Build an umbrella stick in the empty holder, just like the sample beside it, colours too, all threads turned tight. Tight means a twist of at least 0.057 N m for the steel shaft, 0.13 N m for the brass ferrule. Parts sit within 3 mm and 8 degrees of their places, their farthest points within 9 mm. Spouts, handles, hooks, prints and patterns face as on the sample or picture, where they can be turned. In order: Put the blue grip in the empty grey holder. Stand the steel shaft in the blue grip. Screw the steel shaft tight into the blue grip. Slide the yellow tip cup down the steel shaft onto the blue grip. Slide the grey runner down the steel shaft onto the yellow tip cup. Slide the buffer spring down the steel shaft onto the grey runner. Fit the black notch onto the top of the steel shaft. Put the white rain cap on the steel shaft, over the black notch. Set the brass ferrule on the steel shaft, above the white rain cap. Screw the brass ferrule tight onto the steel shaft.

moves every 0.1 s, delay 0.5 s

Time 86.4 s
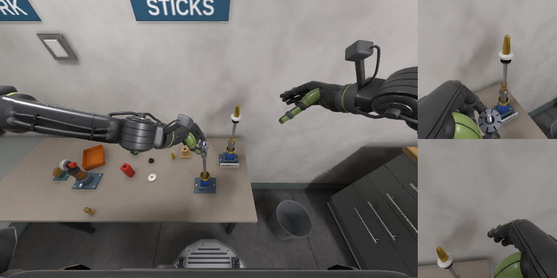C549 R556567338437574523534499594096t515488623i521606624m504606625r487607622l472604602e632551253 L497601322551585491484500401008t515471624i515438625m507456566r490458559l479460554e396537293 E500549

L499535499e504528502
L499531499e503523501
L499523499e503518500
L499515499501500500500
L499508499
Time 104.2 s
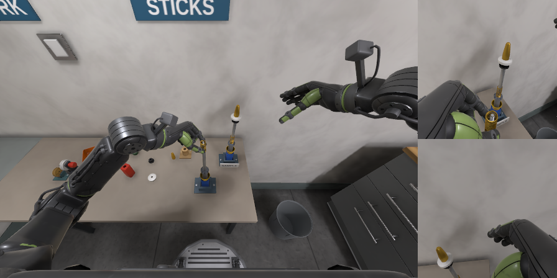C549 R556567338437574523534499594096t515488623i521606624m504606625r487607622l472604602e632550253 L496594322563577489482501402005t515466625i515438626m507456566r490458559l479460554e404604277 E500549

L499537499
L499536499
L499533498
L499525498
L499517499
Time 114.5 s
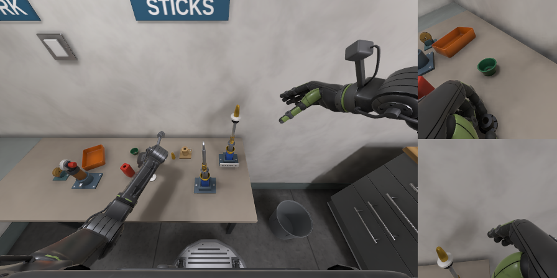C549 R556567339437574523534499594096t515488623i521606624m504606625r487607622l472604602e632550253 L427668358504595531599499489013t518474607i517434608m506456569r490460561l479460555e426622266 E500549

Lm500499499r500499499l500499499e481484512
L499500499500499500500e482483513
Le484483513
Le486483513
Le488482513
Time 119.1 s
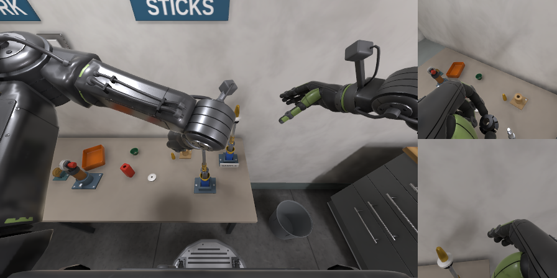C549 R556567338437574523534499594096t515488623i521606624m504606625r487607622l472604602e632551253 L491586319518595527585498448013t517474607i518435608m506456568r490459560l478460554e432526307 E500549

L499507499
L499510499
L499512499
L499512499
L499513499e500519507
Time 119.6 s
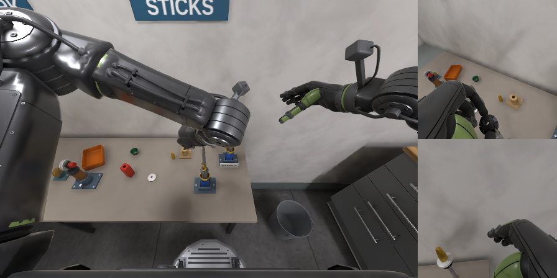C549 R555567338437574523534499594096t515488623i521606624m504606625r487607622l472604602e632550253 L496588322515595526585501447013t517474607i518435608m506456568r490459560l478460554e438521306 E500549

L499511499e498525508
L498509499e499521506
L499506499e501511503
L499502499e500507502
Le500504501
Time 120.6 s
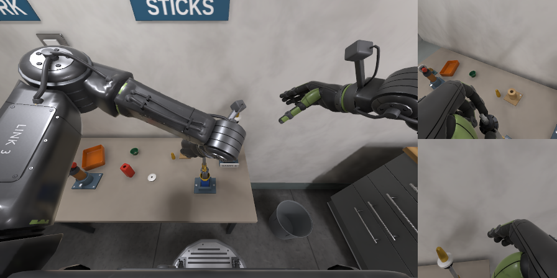C549 R555567338437574523534499594096t515488623i521606624m504606625r487607622l472604602e632550253 L496599322516595526585501447013t517474607i518435608m506456568r490459560l478460554e439534310 E500549

Lt500504501i500495500
Lt499505501i500495500
Lt499502500i499495500m500500503r500500502l500500502
Li499497499m500500505r500501504
Lm500500505r500501505
L499496498t499503499i499496499r500501503l500500502
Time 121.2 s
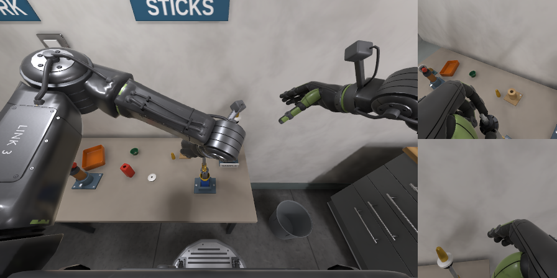C549 R555567338437574523534499594096t515488623i521606624m504606625r487607622l472604602e632550253 L496599322516595526585501447015t518475607i518434608m506456568r490459560l478460554e439534310 E500549

L499491498i499497500m500500502r500500502
L499483499t500502500l501501503e500483495
L499475499e500472491
L500473499e499474491
L499479499e498481493
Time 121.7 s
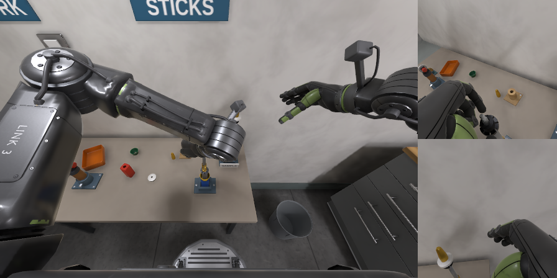C549 R555567338437574523534499594096t515488623i521606624m504606625r487607622l472604602e632550253 L496599322516595526585501447021t517478607i517428608m506457573r490460564l478460556e439533310 E500549

L499488499e499487495
L499495500
L499498499
hold
hold
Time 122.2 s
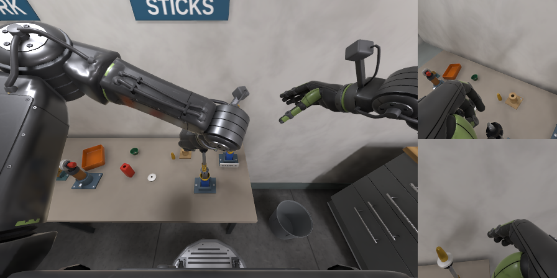C549 R555566338437574523534499594096t515488623i521606624m504606625r487607622l472604602e632550253 L496588322515595526585501447025t516481607i516425608m506457574r491460566l479461560e438522306 E500549

L496502495t500503500i500497500
L492507490500501500500
L485514488499502500500
L478521487499502500500e481528508
L471528491499502501500e474538509
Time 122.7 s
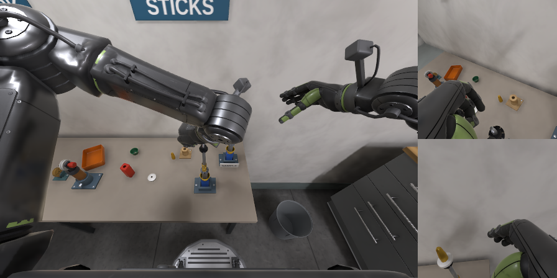C549 R555567338437574523534499594096t515488623i521606624m504606625r487607622l472604602e632550253 L496586322515595526585501447025t516481607i516425608m506457574r491460566l479461560e438520305 E500549

L467533498499503501500e472527502
L465535505498503501500
L465536511498502501500
L466536515499502501500
L466536517500502501500
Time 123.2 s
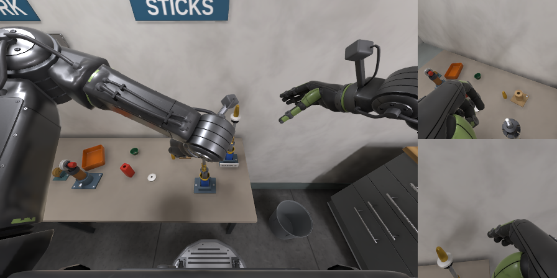C549 R555567338437574523534499594096t515488623i521606624m504606625r487607622l472604602e632550253 L487596317516596524583501444029t516484607i516422608m506457574r491460566l479461560e430530308 E500549

L466536517500502501500
L465537517499502501500e470526486
L465537515499502501500e466537482
L465536512500501501500e468540478
L464536509500501501500e473530478
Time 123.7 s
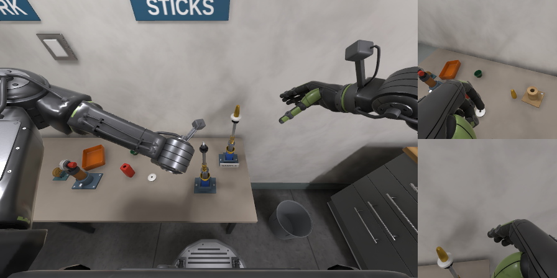C549 R556567338437574523534499594096t515488623i521606624m504606625r487607622l472604602e632550253 L469616324515597521580500440029t516484607i516422608m506457574r491460566l479461560e412542304 E500549

L464537506500502501500e476527476
L465538501499502501500
L466536497500502501500
L469533493500502501500e484516479
L474527491e487516480
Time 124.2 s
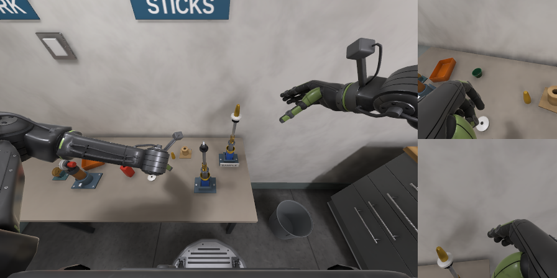C549 R556566338437574523534499594096t515488623i521606624m504606625r487607622l472604602e632550253 L451637332514597518578500438029t516484607i516422608m506457574r491460566l479461560e395559294 E500549

L481518492
L489510494500500500500
L495505496
L499501498
hold
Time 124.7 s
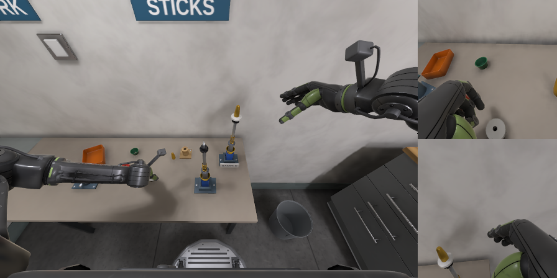C549 R556567338437574523534499594096t515488623i521606624m504606625r487607622l472604602e632550253 L434656331514598516576500435029t516484607i516422608m506457574r491460566l479461560e385569282 E500549

hold
hold
hold
hold
L501498500
hold
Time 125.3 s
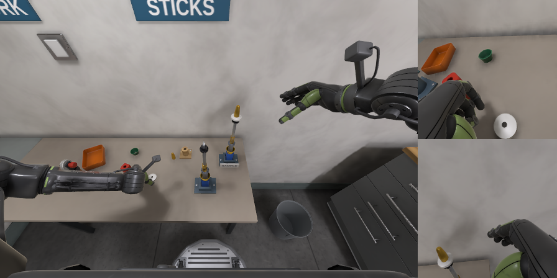C549 R556567338437574523534499594096t515488623i521606624m504606625r487607622l472604602e632551253 L431660329514598516576500435029t516484607i516422608m506457574r491460566l479461560e384570280 E500549

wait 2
L501503501
L503506503
L506510506
L507513507
L506514505
L503512503
L501510501
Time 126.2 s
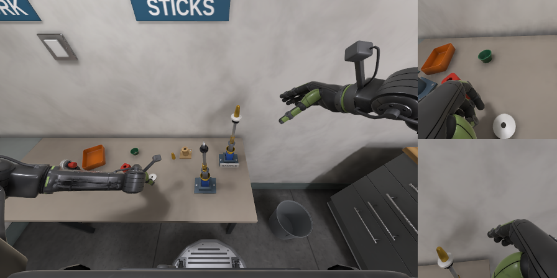C549 R556567338437574523534499594096t515488623i521606624m504606625r487607622l472604602e632550253 L432660330514598516576500435029t516484607i516422608m506457574r491460566l479461560e385571281 E500549

L500507500501501500500
L499504499
L499502499
Lt499501500
hold
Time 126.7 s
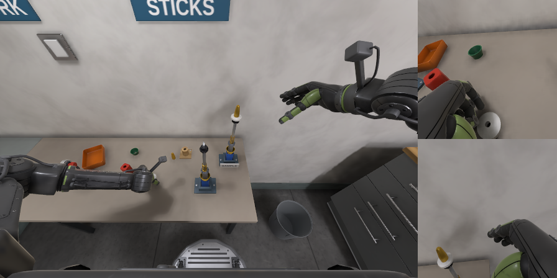C549 R556567338437574523534499594096t515488623i521606624m504606625r487607622l472604602e632550253 L434668333514598516576500435029t516484607i516422608m506457574r491460566l479461560e390576284 E500549

Lt500495500i500505500
hold
Li500505500
Lt500496500i500505500
Li500505500
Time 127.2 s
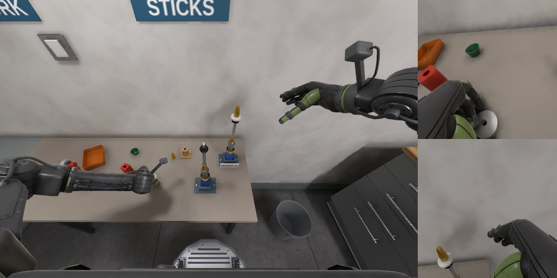C549 R556567339437574523534499594096t515488623i521606624m504606625r487607622l472604602e632551253 L434669334514598517575500434029t516483607i516422608m506457574r491460566l479461560e390577284 E500549

Lt499501500i500501500
Lt500499500i501502499m500500499r500500499l500500499
Lt500498499i501503498m500500497r500500497l500500497
Lt500497500
Lt500496499i500504499m500500497r500500497
Lm500500497r499500497l501499498
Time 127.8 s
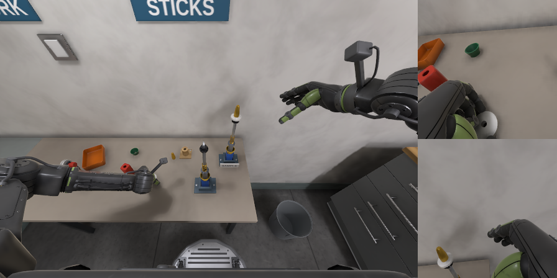C549 R556567339437574523534499594096t515488623i521606624m504606625r487607622l472604602e632551253 L434669333514598517575500434021t517479606i517429608m506457574r491460566l479461560e390577284 E500549

Lm500500497l501499498
Lm500500497r500500497l500499498
hold
L499499499m500500497r500499498l500500498
L499497499
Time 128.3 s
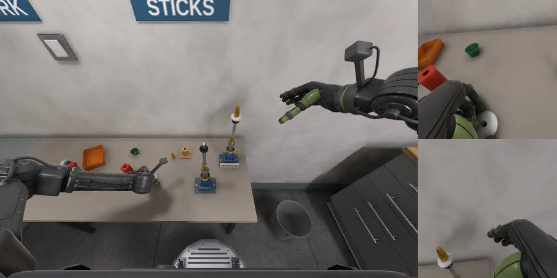C549 R556567339437574523534499594096t515488623i521606624m504606625r487607622l472604602e632551253 L435669333514598517575500434021t517479606i517429607m506456570r490460562l479461556e390577284 E500549

L500494499t499498499m500499498l500499498e500495503
L501490499t499499500i500503500m500499500r500499500l500499500
L506483498500501500500m500500501l500500501
L512476498500502500500m500500502r500500501
L518469498500503500500t500499499
L523463498500504500500e502484508
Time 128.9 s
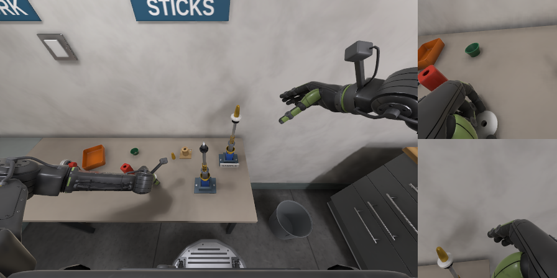C549 R556567338437574523534499594096t515488623i521606624m504606625r487607622l472604602e632551253 L435669333514598517575500434020t517478606i517429607m506456565r490459558l479460553e390576284 E500549

L526458498500505500500e505481511
L528456498499506501500
L528455498500506500500m500500501r500500501l501500501
L528454498500506500500t500498499i501504498l501500500
L527454497500506500500i501505498m500500499r500499500e511479513
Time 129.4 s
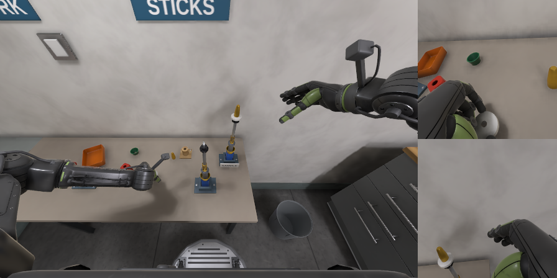C549 R556566338437574523534499594096t515488623i521606624m504606625r487607622l472604602e632550253 L441656332514598516573501432021t516479607i517429608m506456567r490459559l478459554e389570286 E500549

L526455497500505500500t500497499r500499498l500500499e513477514
L527456496500505500500m500500498l500500498e515478514
L528455494500506500500t500498499i500504499e515479513
L528456493500506500500t500499499i500503499l501500500e516478512
L529457491500505500500m500500501r500501501l500500501e519477513
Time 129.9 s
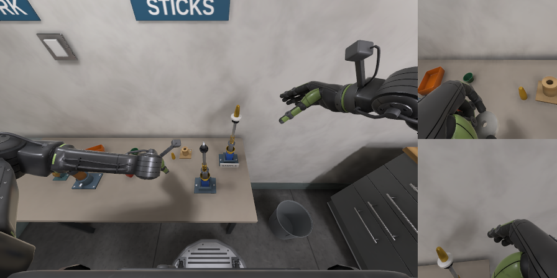C549 R556567338437574523534499594096t515488623i521606624m504606625r487607622l472604602e632550253 L456632331515598514565501424021t516479606i517429608m506456568r490459560l479459554e393560292 E500549

L530459489499505500500m500500502l500500502e523478513
L530459487499505500500r500501502e524477512
L528464487500505499500e524474509
L524473488500504499500e522470505
L517480491500503500500e517477503
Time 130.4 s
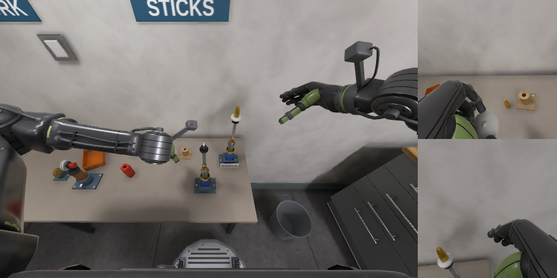C549 R556567338437574523534499594096t515488623i521606624m504606625r487607622l472604602e632551253 L471608328516598513557502418021t517479606i517429608m506456566r490458558l479459553e403547300 E500549

L510487494e511489502
L504494496
hold
hold
hold
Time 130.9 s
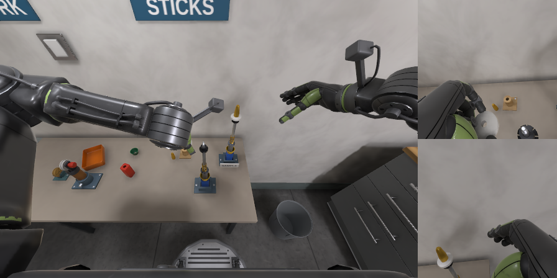C549 R556567338437574523534499594096t515488623i521606624m504606625r487607622l472604602e632550253 L485589322516598511549502413021t517479606i517429608m506456567r490459560l478460554e415533304 E500549

L499499499
hold
hold
hold
L498499499
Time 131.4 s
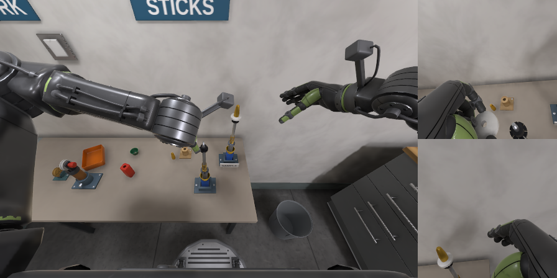C549 R556567338437574523534499594096t515488623i521606624m504606625r487607622l472604602e632550253 L488587321516598511549502413021t517479606i517429608m506456568r490459560l478459555e416533304 E500549

hold
L498499499
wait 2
L503499499
L509499500
L516500501500500499500e517492504
L520500502e520485503
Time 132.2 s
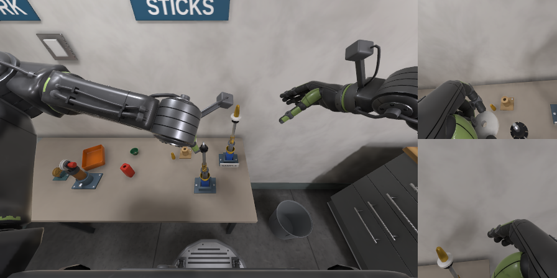C549 R556567338437574523534499594096t515488623i521606624m504606625r487607622l472604602e632550253 L487587321516598511549502413021t517479606i517429608m506456568r490459560l478459555e416533304 E500549

L517500502e518491503
L511502502e512501504
L505505500500500499500e506504503
L500506499
L498508499
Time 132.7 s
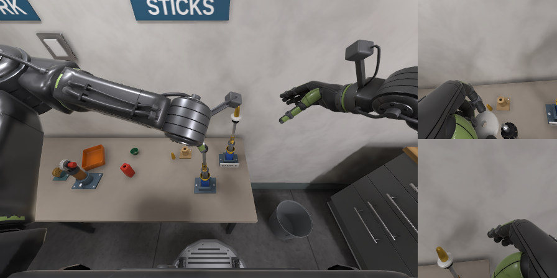C549 R556567338437574523534499594096t515488623i521606624m504606625r487607622l472604602e632550253 L494587322517598511549501413021t517479606i517429608m506456568r490459560l478459555e423529306 E500549

L499510499
L500510499
L499509499
L498506499
L498503499
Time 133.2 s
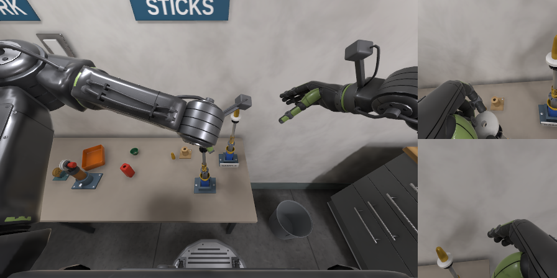C549 R555567338437574523534499594096t515488623i521606624m504606625r487607622l472604602e632550253 L497591322518598511549501413021t517479606i517429608m506456568r490459560l478459555e426531307 E500549

hold
hold
hold
hold
Lt500499500i500502500
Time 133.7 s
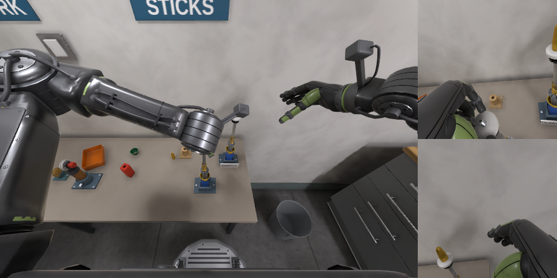C549 R556567338437574523534499594096t515488623i521606624m504606625r487607622l472604602e632550253 L497595322518598511549501413021t517479606i517429608m506456568r490459560l478459555e427533308 E500549

Lt501500500i500501500
Lt500502500i500498500
Lt499504500i500496500
Lt498505500i499495499
Lt499503500i499496500
Lm500501503r500500502l500500502
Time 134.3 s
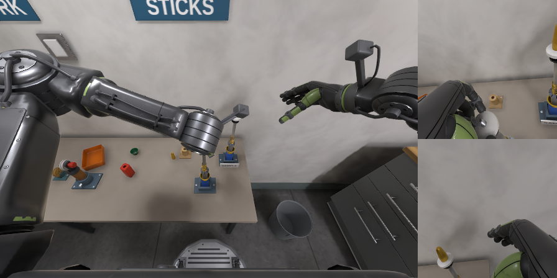C549 R556567338437574523534499594096t515488623i521606624m504606625r487607622l472604602e632550253 L497595323518598511549501413021t517479606i517429608m506456568r490459560l478459555e427533308 E500549

Li500499500m500501505r500501504
L499497498t500501500i500499500m500500505r500501505
L499493498m500500504r500501503l500500502
L499487499r500500502
L499481499l501501503
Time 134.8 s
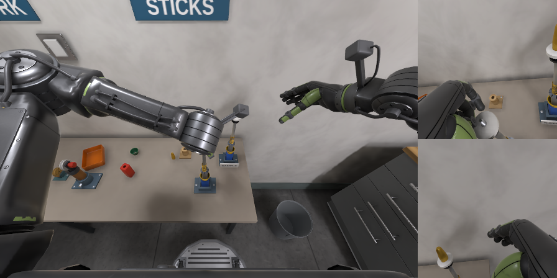C549 R556567338437574523534499594096t515488623i521606624m504606625r487607622l472604602e632550253 L497595323518598511549501413028t516483607i516423607m506456568r490459560l478460555e427533308 E500549

L499481499
L499485499l500501501
L499491499l500501500
L499496499
hold
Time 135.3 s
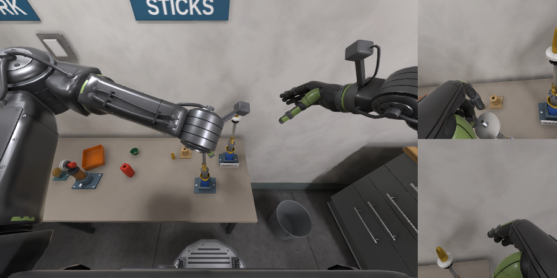C549 R556567338437574523534499594096t515488623i521606624m504606625r487607622l472604602e632550253 L497591322518598511549501413029t516484607i516422608m506457574r490460565l478460558e426531307 E500549

L499499499
hold
Lt500501501i500499502m500500501
Lt501504508i500493510m500499512
Lt503513515i502483516m499485535
